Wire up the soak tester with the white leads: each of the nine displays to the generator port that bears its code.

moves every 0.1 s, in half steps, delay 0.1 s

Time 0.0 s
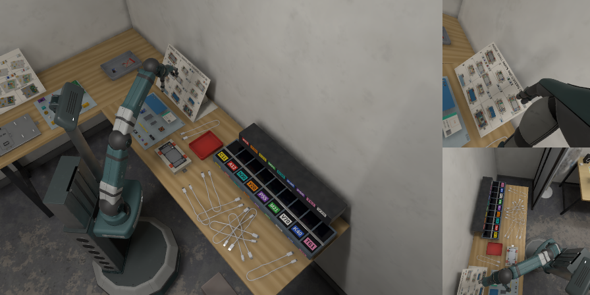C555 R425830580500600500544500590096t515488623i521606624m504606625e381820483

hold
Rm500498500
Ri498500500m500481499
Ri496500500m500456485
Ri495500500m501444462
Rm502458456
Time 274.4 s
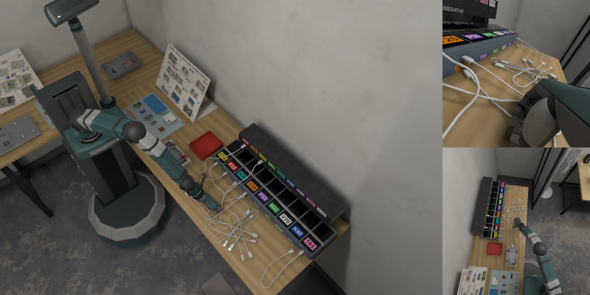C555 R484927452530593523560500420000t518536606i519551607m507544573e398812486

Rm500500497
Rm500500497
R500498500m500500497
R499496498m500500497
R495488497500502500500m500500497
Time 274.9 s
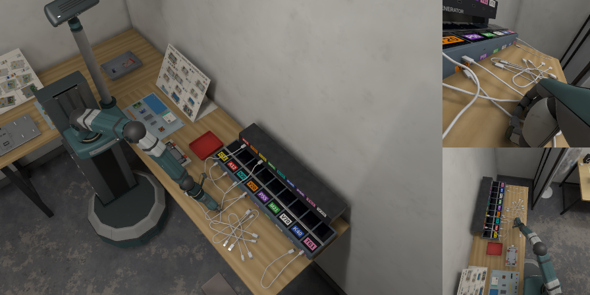C555 R484927452530593523560500420000t518537606i519551608m507544569e398812486

R491480495
R491478492500502500500t500504498
R492484494i501496498m500501499
R495492497
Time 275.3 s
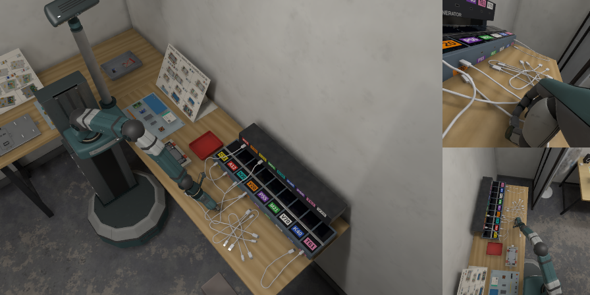C555 R483924451530593522560500420000t518537606i519551608m507544566e397808486

Rm500500499
Rt500505498m500500499
hold
Rm500500498
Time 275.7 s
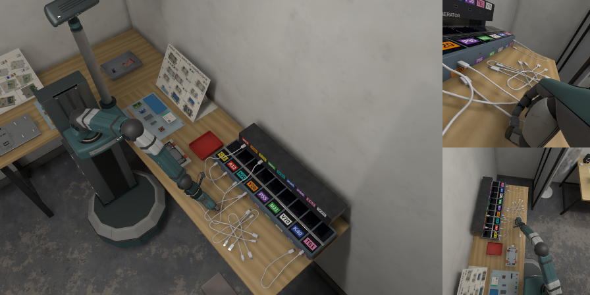C555 R482923451530593522559500419000t518537607i520551608m507545565e397807486

Ri500495497
R499500498t500505497i501495497
R491500495500502500500
R482498491500504500500t500506497
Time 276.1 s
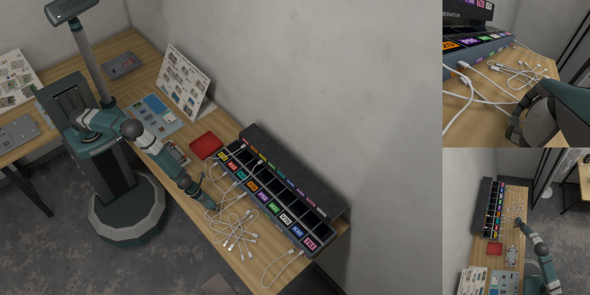C555 R482923451530593522559500419000t518537607i519551608m507545563e397807486

R467498485500506500500t500506497m500501500
R455498480500506500500i500494497
R448498478500508500500i500494496
R447498476500508500500
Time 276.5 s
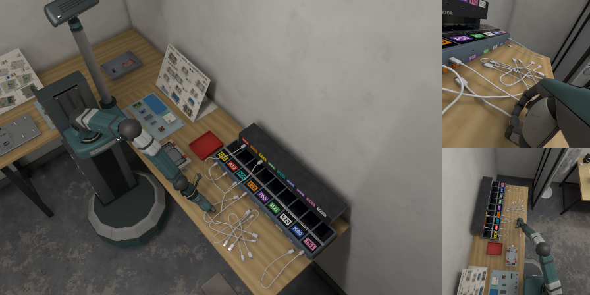C555 R476923448531593521556500417000t518537607i520551608m507545563e395804484

R445500477500510500500
R444500476502510499500t500507496
R444500479502512499500
R445500477502512499500
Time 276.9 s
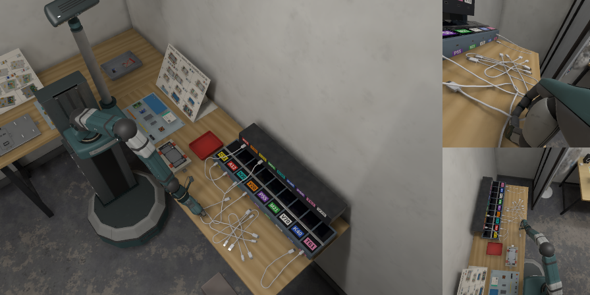C555 R465923443533592520551500414000t518537607i519551608m507545563e391800481

R445500480502512499500
R448500481502512499500i502493496
R457500486502508499500
R471500490500506500500t500508496
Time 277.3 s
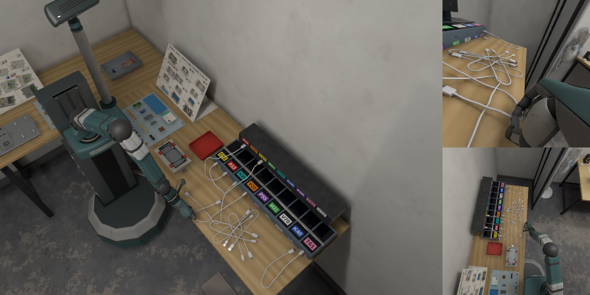C555 R454922439536592518543501410000t518537607i521551608m507545563e387797478

R485502494
R495500497
hold
hold
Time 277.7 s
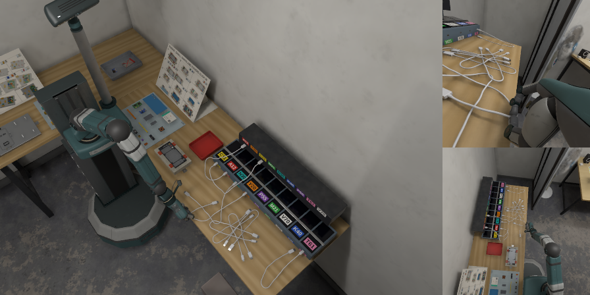C555 R450923438537591517541501409000t520537607i524549608m507545563e386796477

hold
hold
R497508500
R493514501
